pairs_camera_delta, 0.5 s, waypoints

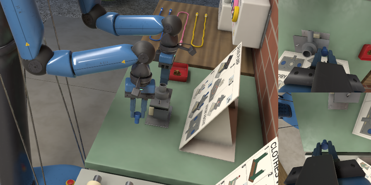R -5 68 1285, -8 84 53, 100 6 5, 24. L 98 -50 1482, -8 84 53, 24 -51 83, 23. Base. Camera 1717, 8 -84 -53

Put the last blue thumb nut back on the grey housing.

R: position x=+1 y=+0 z=+0 grip=-24 | L: position x=+0 y=+1 z=+2 rotation rx=+0.0 ry=+0.1 rz=+0.2 grip=+17
